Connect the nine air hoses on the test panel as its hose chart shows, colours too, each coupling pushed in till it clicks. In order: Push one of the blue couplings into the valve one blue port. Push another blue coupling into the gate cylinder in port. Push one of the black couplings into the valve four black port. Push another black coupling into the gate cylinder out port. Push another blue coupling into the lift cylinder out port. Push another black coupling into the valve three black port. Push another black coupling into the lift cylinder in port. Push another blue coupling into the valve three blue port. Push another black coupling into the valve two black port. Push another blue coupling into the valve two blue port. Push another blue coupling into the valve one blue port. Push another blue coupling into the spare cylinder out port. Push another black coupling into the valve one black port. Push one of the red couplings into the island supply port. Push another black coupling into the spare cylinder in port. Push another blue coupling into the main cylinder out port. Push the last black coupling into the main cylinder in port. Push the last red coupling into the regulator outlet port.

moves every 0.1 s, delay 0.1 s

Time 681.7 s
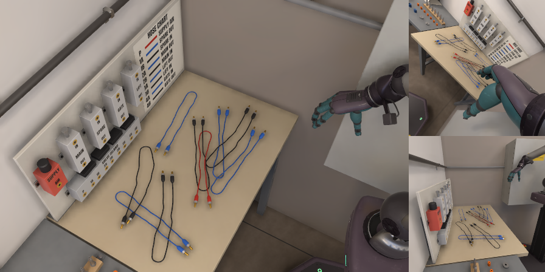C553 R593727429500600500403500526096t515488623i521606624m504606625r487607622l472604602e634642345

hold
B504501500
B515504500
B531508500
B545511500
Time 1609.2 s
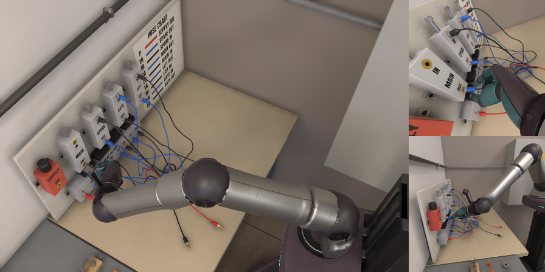C553 R416772421426550544558516580008t515530625i516563625m506543573r490540563l479539557e503686359

Rr500500502
R502500500
hold
Rr500500501l500500501
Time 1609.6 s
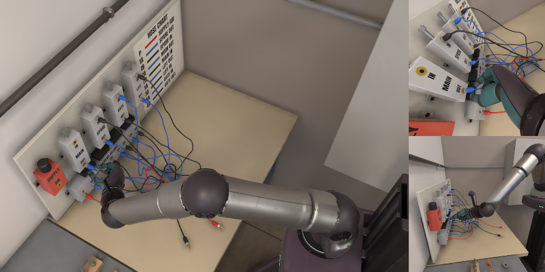C553 R417772421420539546556521580008t515530625i515564626m506543574r490540565l479539559e503687355

hold
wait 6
R502499501t500506500i501494500
R502499502
R502499502501500500500t500506500i501494500
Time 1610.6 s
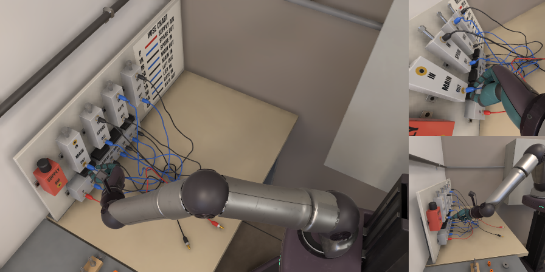C553 R417772420420539546556521580004t515533625i516561626m506543574r490540566l478539560e503687355

Rt500506500i500494500
R502499501t500505500i500494500
Rt500505498i500494498
Rt501513496i502487496m500500498r500500498l501501498
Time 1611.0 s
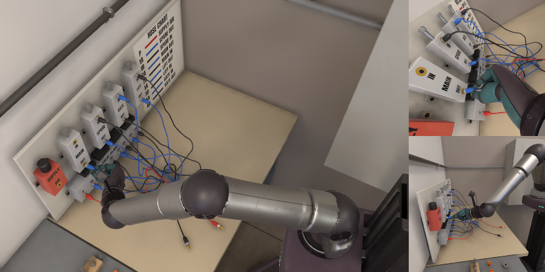C553 R417772421420539546556520580000t515537625i516557627m506543574r490540566l478539560e503688355

Rt501515495i502486495m500500497r500500497
R500499501t501515495i502485495m500500497l501500497
R498498502t502516495i503484494m500500497r500500497l500500497
R497498502t502517495i503483494m500500497r500500497
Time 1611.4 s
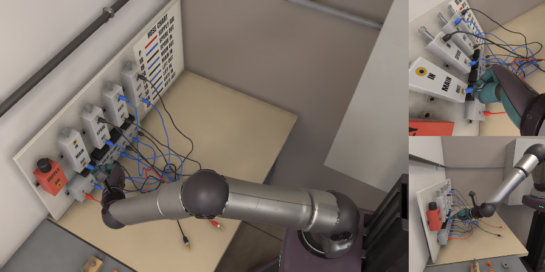C553 R417772421420539546556520580000t515538625i516556626m506543571r490540563l479539557e503687355

R495498503t502518494i503482493m500500497r500500497l500500498
R494498504t502518493i503480492m500500497r500500497l500501498
R492498505t503519493i504479492m500500497l500501498
R491498505t503520492i504478491m500500497r500501498l500501498
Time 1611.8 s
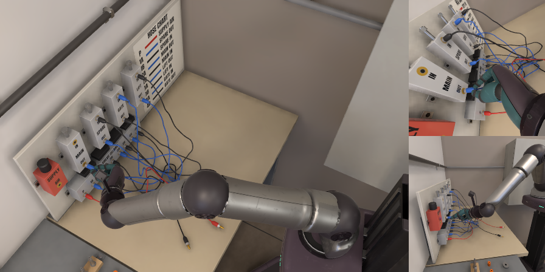C553 R417772421420539546557520580000t514540625i516557627m506543567r490540560l479540554e503688355

R490498505
R488498506i504477491m500501498r500501498l500501498
R487498507
hold
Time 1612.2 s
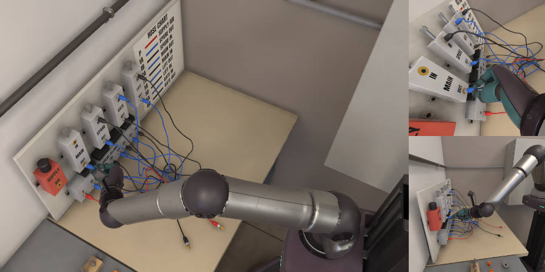C553 R416772421421539547557520580000t512541624i516557627m506544564r491541557l478541552e502689356

Rt505516494i503479492m500501499r499501499
Rt504509497i501485495m500501500r499502500
R488499506500499501500t504508498i500486496m500500502r499501502l500499502
R489499506m500499504r500500503l501499503
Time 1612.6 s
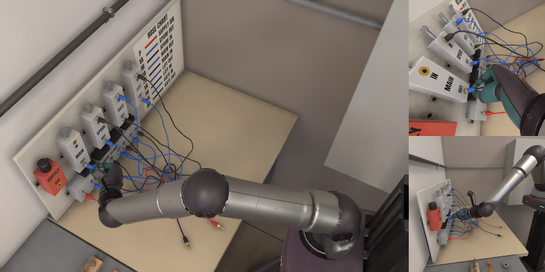C553 R416771421421539547557520580000t510541624i516559627m506545564r490542557l478541551e502689356

hold
hold
R492500503m500500502r500499501l500500501
R493500502
R493499502
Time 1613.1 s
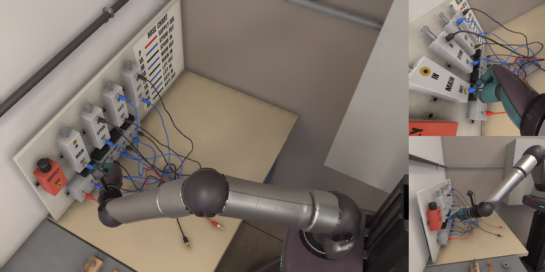C553 R415771421421539547557520579000t509541624i515559627m506544568r490542560l479540554e502689357

R492499502
R490499503
R489499504
R488499505
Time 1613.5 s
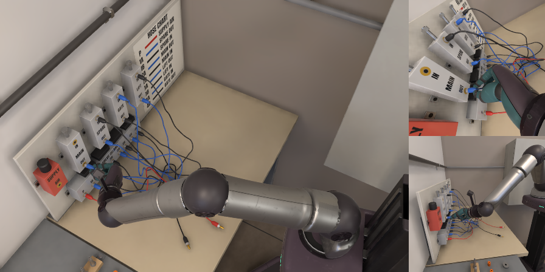C553 R415771421421539547557520579000t509541624i515560627m506544569r490541560l478540555e502688356

hold
hold
hold
hold
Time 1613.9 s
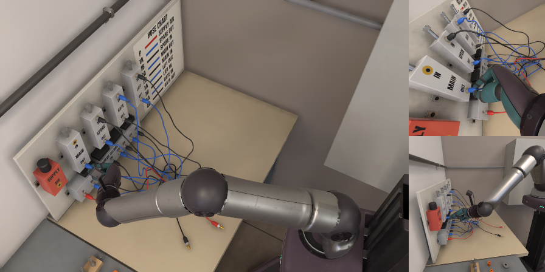C553 R414771421421539547557520579000t509541624i515559627m506544569r490541560l478540555e502689357

R497500502r500500501
R502499501t506504499i502490497m500500501r500500502l500500501
R503499500t506494500i501499498m500499504l500500502
R504498499502499500500t505489500i500506498m500499505r500500502l500500503
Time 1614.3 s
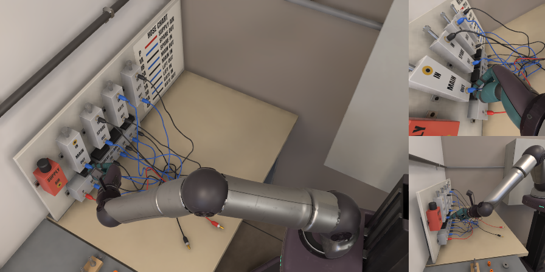C553 R414771421421539547557520580000t510540624i515559627m506544569r490541561l478540555e502689357

R510493493509499494500t504488500i499507498m500500502r500500502l500500502
R519487484517498488500t502491500i499507499m500500502r500500502l500500502e503499474
R533481474515494486500t500496500i499503500r500500502e514481468
R544478466509490488500t500499500m500500501r500500502
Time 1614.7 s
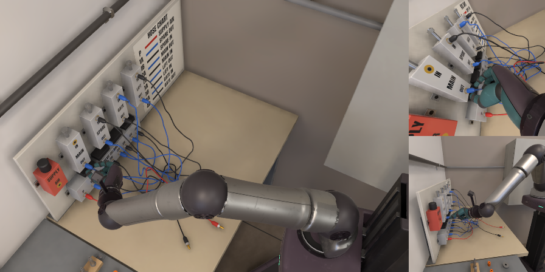C553 R416769420422539548557512582011t515528624i515565625m506543573r490541564l478540558e503688354

R552480463501484490500t500501500l501499501
R554485462498480491500r500499501
R551491464497477492500
R547496467497476493500
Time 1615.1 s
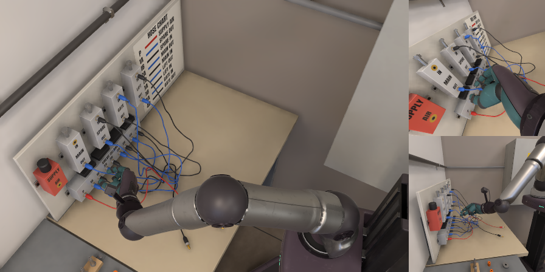C553 R430764409420546540545500589012t515528624i515566625m506543574r490541566l479539559e513675345

R543500470498475493500
R539503473498475494500
R537505476499474494500
R534506478499474495500
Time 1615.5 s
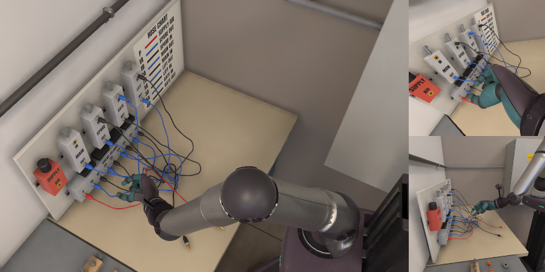C553 R443763398417552518520499598012t515528624i515566625m506543574r490540566l479539560e523664342

R533508479499473496500
R531508481499473496500
R529509482499473497500
R528510484500473497500
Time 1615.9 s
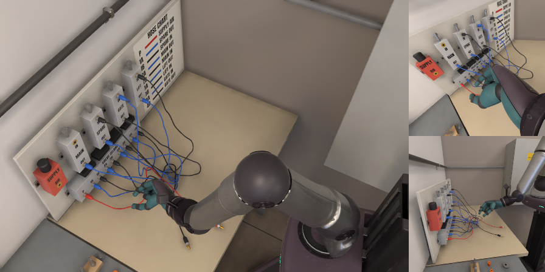C553 R453765391418556495493499600012t515528624i515566625m506543574r490540566l479539560e528659348

R526511485500473497500
R526511487500473497500
R524512488500473497500
R524512489501473498500
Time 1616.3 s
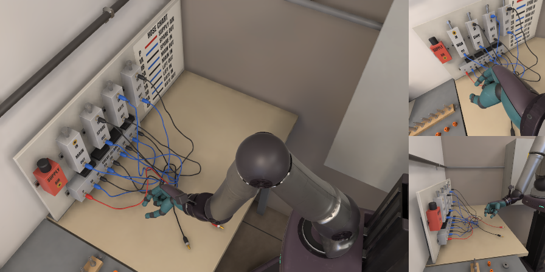C553 R461769385424559473466500594012t515528624i515566625m506543574r490540566l479539560e529657357

R523514490501473498500
R522514491501473498500
R521515493501473498500e488512528
R520515495502473498500e488513526
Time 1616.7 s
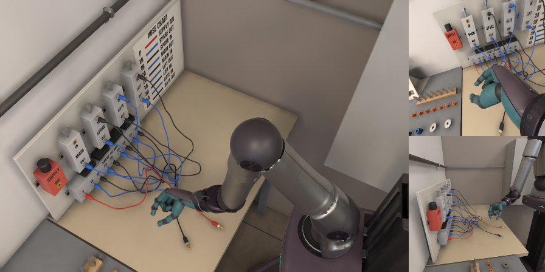C553 R468773382436562454441500581012t515528624i515566625m506543574r490540566l479539560e526659367

R519516496502473498500e487515524
R517516496502473498500
R516517497503473498500
R515517498503473498500
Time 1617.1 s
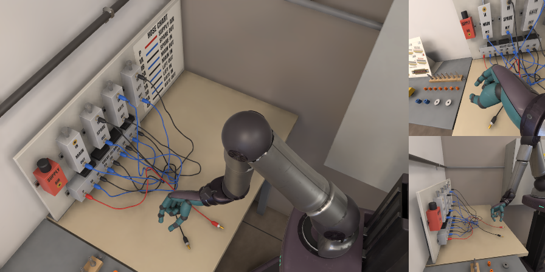C553 R475778379453564439421499561012t515528624i515566625m506543574r490540566l479539560e522663374

R514517499503473498500
R514518499504473498500
R513518500504473498500
R512519501504473499500
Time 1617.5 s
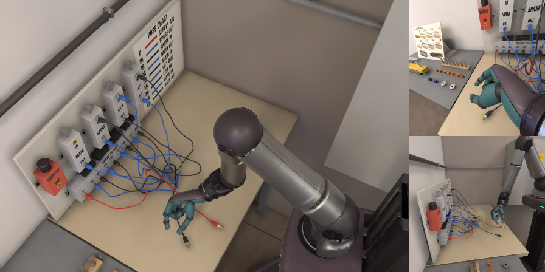C553 R479784378473567431407500536012t515528624i515566625m506543574r490540566l479539560e519668380

R510519502504474499500
R509520502505474499500
R508519502505474500500e483522503
R507520504506474500500
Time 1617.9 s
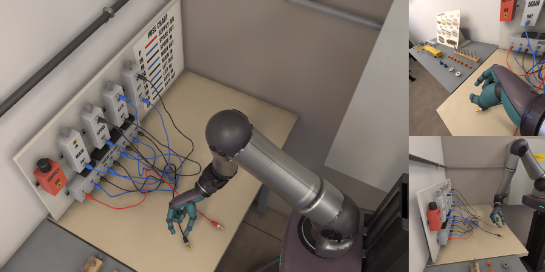C553 R483790379494571429400500509012t515528624i515566625m506543574r490540566l479539560e514674384

R506521505506474500500
R504522505506474501500
R503522506506476501500
R501522507505478502500
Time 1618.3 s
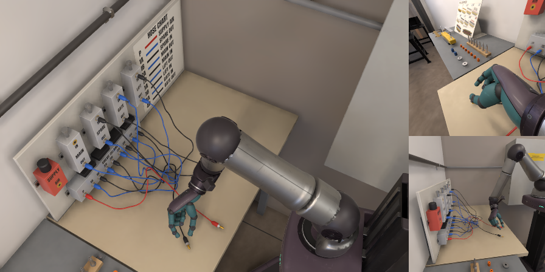C553 R486796380512575435402500481012t515528624i515566625m506543574r490540566l479539560e509681384

R500521506504483501500
R499520505503488501500
R499514503502493501500
R500508502
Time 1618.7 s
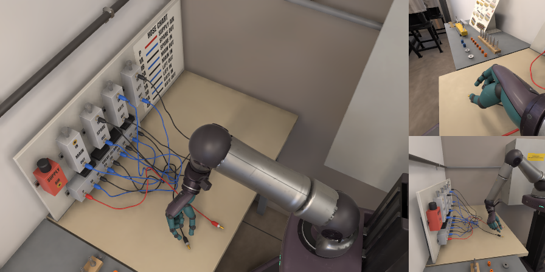C553 R486803382524578442408500462012t515528624i515566625m506543574r490540566l479539560e505688385

hold
hold
hold
R501508499
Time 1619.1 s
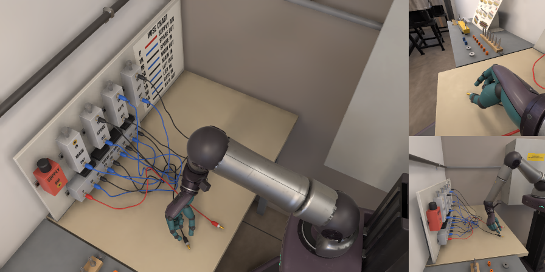C553 R486805383525579444409500459012t515528624i515566625m506543574r490540566l479539560e504690385

R502517498
R502525498
R502526499
R501521499
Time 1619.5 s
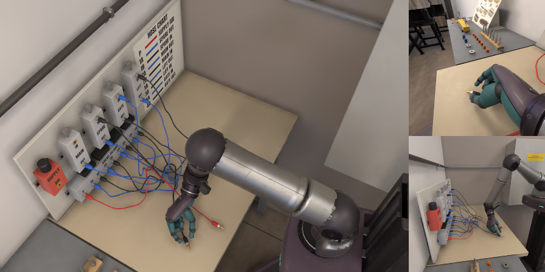C553 R486810382525579444409500459012t515528624i515566625m506543574r490540566l479539560e503693386

R501514499
R501507500
hold
hold
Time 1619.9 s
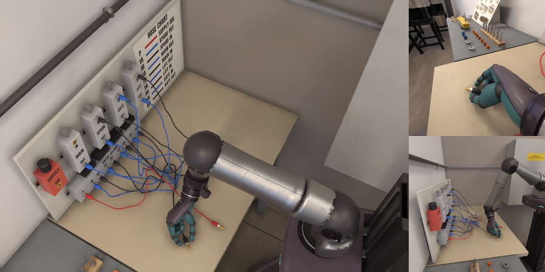C553 R486815382525579444409500459012t516528624i515566625m506543574r490540566l479539560e502698387

hold
R501501500t499504500i500495500
hold
Rt499505500i500495500
Rt499505500i501494500
Ri501494500
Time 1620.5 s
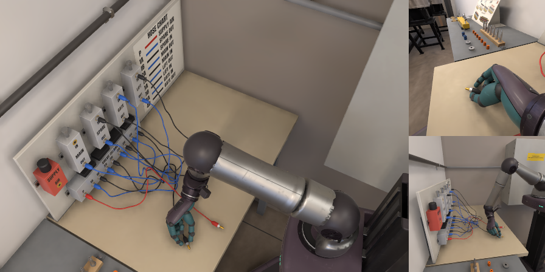C553 R486815382525579444409499459007t516532625i515563626m506543574r490540566l479539560e502698387

Rt499505500i501493500
R502501499t499501499i500497499
Rt499506498i501493497m500500499r500500499l500500499
Rt500510497i502489496m500500497r500500497l500500497
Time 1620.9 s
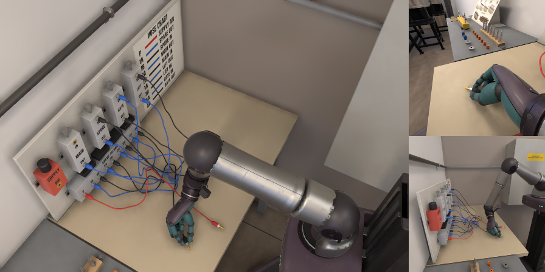C553 R486815382525579444409499459003t516533625i516559626m506543574r490540566l479539560e502698387

Rt500513496i502488496
Rm500500497r500500497l501500497
Rm500500497r500500497l501501498
Rm500500497l501501498
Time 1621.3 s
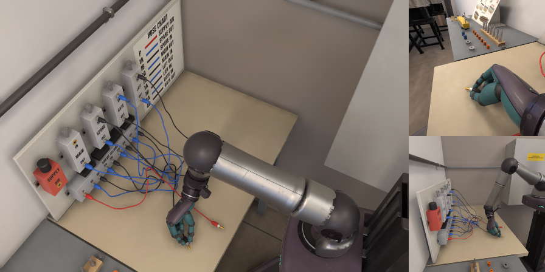C553 R486815382525579444409500459001t516534624i516557625m506544571r490540562l479539556e502698387

Rm500500497r500500497l500500498
hold
Rm500500497r500501497l500500498
hold
Rm500500497r500501498l500501498
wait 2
R502498500500497500500m500501498r499501499l500501499
